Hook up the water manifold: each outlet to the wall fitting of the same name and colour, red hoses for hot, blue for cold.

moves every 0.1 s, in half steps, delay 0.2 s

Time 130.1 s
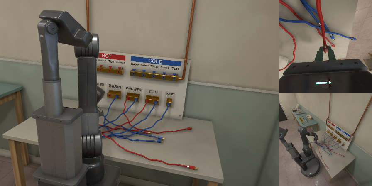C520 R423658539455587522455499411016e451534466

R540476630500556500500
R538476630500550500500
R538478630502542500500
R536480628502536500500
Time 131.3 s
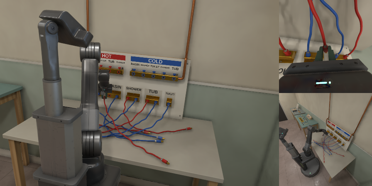C520 R446649614496586550400500493016e445547506

R506514532500526500500
R508506536500518500500
R508502532500512500500
R507500522500508500500
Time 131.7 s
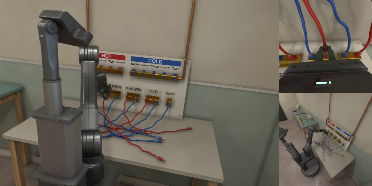C520 R447653621509586550401500517016e442552513

R505498512502504500500
R502498506
hold
hold
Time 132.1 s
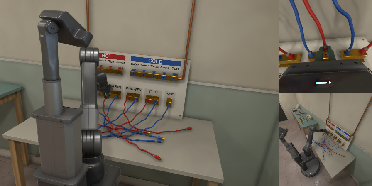C520 R448653626511586550402500522016e442555517

R500498498
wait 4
R502496498
hold
hold
hold
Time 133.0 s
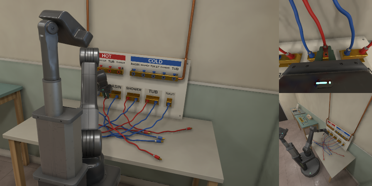C520 R449653626511586550402500521016e442555518

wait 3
R502498502498502500500
R504500506496502502500
R505500510
R505498510498500500500
R503498508498500500500
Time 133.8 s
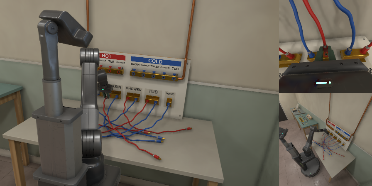C520 R449653627511587548403500522016e442556519

R503498508
R503498508498500500500
R504498508
R504498508
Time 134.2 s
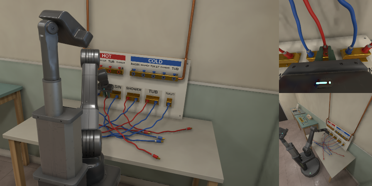C520 R450653630511588547402500522016e442558521

R503496510
R503498508
R504498508
R504498508
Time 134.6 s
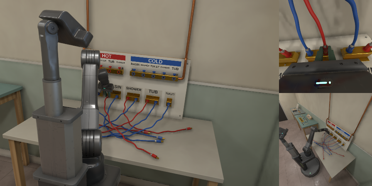C520 R450653632511588546402500522016e442559522

R505498512
R505498514500500500500
R505498514
R505498514
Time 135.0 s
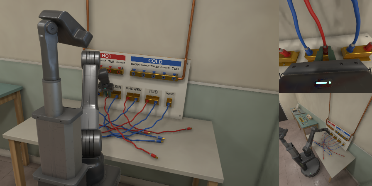C520 R450653634511588546402500522016e442561524

R505498518502500500500
R505498522502500500500
R508496524
R508496526504500500500
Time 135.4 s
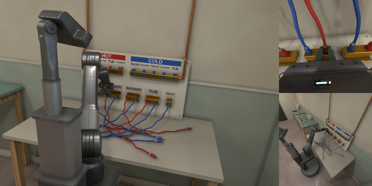C520 R451653635510590543402500522016e442562526

R508496526
R508496530
R508496534
R508498534
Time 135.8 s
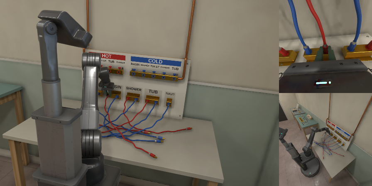C520 R451653636510591541402500522016e442564527

R508500536
R502502504500500500500
hold
hold
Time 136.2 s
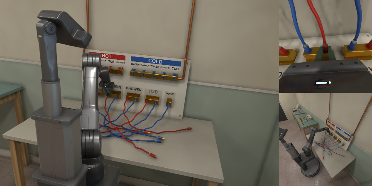C520 R451652636510591540402501522016e442565529

hold
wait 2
R502502504
R502504502
hold
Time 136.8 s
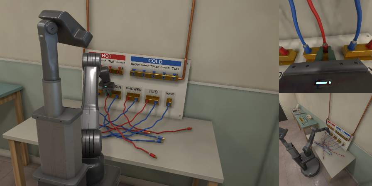C520 R451652636510591540402501522016e442564528

R502502502502500500500
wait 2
R502500498502500500520
R502498494
R501498492
R499494492
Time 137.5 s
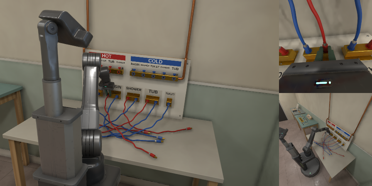C520 R451652636510591541402500522016e442564527

R497484490500504500500
R497472484500508500500
R500456468500514500500
R505446448500522500500
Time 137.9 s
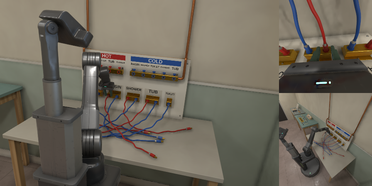C520 R451651635510591541403501523036e442562526

R523454420502536500500
R546472397502546500500
R561490386502550498500
R567504384502552498500
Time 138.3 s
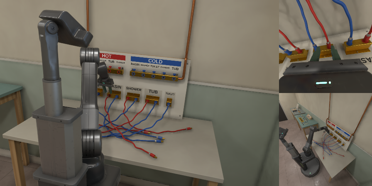C520 R453642624517590539408500540036e442554516

R567512382502552498500
R567512382500550498500
R569514383500550498500
R569518383500550498500
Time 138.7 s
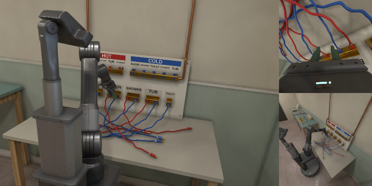C520 R466642599532589531430500571036e446545501

R569520383500548498500
R569520383500548498500
R569522385500546498500
R567526386500546498500
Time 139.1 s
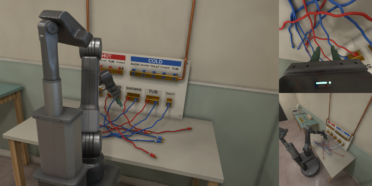C520 R481646574542589518460500592036e450540490

R567526386500546498500
R567526386500548498500
R567526388500550498500
R567526388498550496500
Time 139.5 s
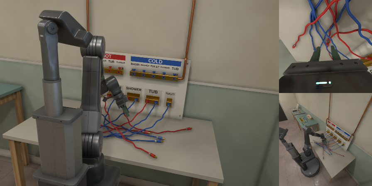C520 R496651549547588503494500600036e454537482

R567526388498552496500
R565526390498554498500
R560526398498552498500
R552526411498546496500
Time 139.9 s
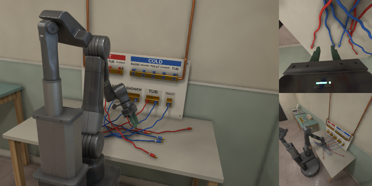C520 R510657525546587485532500595036e459536480

R540526431498534496500
R531528452498522498500
R524530468500512500500
R521532477500508500500
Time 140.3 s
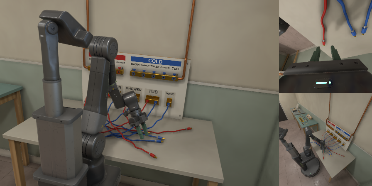C520 R521663505540586469561500579036e466538482

R515528483
R509522489
R506512494
R502506498
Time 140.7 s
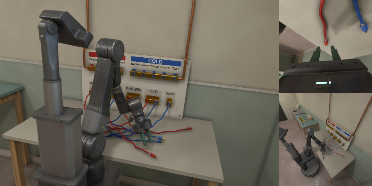C520 R526670500537586466567500574036e473540487

hold
hold
hold
R500498498
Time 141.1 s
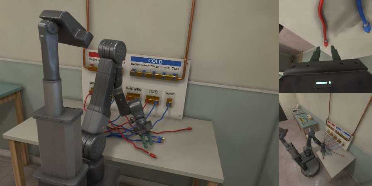C520 R527671499538586466567500575036e474541488

R500500498
R502506496
R506514494
R511524489
R515532485
R517534483500498500500
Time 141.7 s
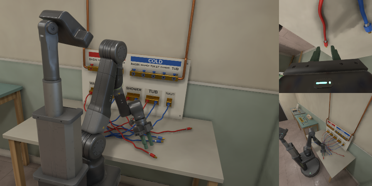C520 R528673498538586466567500575036e475542489

R515534485
R511526487
R508518494502500500464
R504508496
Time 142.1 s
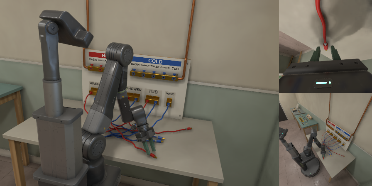C520 R531680495538586466566501575036e483545494

R500502498
hold
R498500500
hold
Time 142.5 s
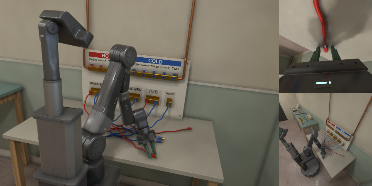C520 R533683494538587467566500575036e486547495

hold
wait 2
R498488498500498500500
R496472498498494498500
R490446505498488498500
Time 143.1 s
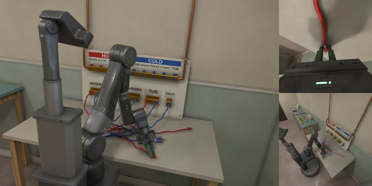C520 R532683494538587467566500575017e486547495

R479426515500484500500
R460414535502476500500
R439414556502468500500
R424426573502464500500
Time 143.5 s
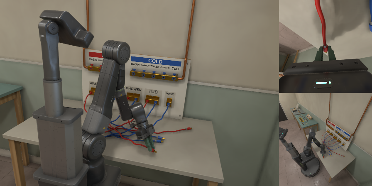C520 R530672496541586470560500580017e476541486

R415440582502462500500
R411446586502462500500
R411446586504462500500
R413446586504462500500
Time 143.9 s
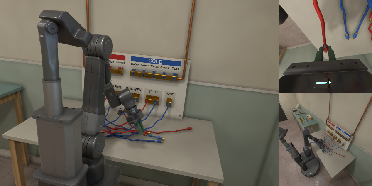C520 R515656510548586483537498593017e459534471

R411446588504462502500
R411446590504462502500
R411446588504462502500
R411446590504462500500
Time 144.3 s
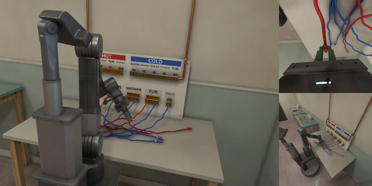C520 R496644529551586499508496600017e454533462

R411446590504460502500
R411446590502460502500
R411444590504462502500
R411446590504462502500
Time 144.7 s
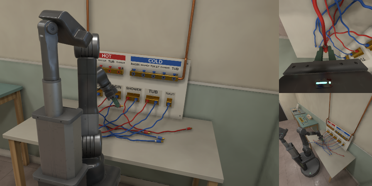C520 R476632548549586516479494598017e452533461

R413444590504460502500
R413444590504460502500
R411444588504460504500
R411446588502462504500
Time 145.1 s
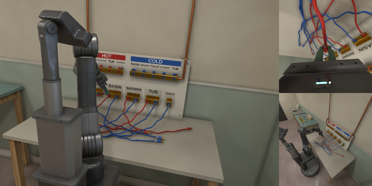C520 R457620567541586531452491587017e449534467

R413444588502462504500
R413444588504460504500
R413444588504460504500
R413444588502460504500
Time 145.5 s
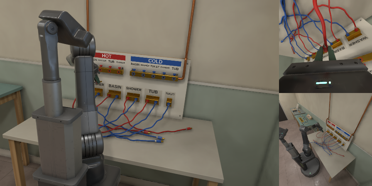C520 R437608587528586542429489569017e443536476

R417452589502460504500
R430478595502462502500
R446506600502464502500
R469528586502470502500
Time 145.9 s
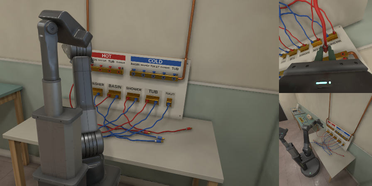C520 R418596607512586550412487545017e436541489

R490534567502480502500
R503524552502488502500
R509512544
R508504532
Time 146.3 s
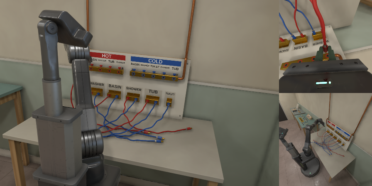C520 R410601626500586552404486524017e431549505

R507500522
R507498512
R504496504
R502496500
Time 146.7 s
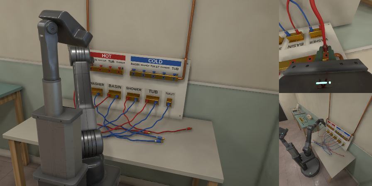C520 R411603634499585552404485522017e430554513

hold
hold
R502498498
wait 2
R502498500500498500500
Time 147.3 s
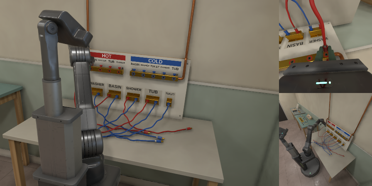C520 R411603635499585552404485522017e430555514

R502496504
R504496508498498502500
R504498508496498502500
R504496508
R504496508500498500500
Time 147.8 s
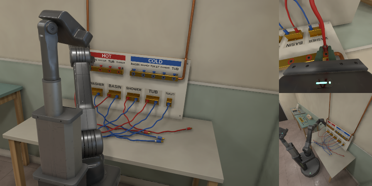C520 R412603636498586552403485521017e430556515

R504496508500498500500
R504498508
R504498508
R504496508
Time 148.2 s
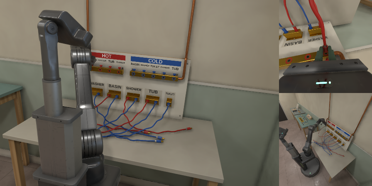C520 R412603638497586550403485520017e430558518

R504496508
R504498508
R503498508
R505498510
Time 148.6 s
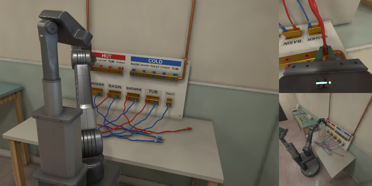C520 R413603641497586550403485520017e430560520

R505498514
R505498516
R505498514
R505498518
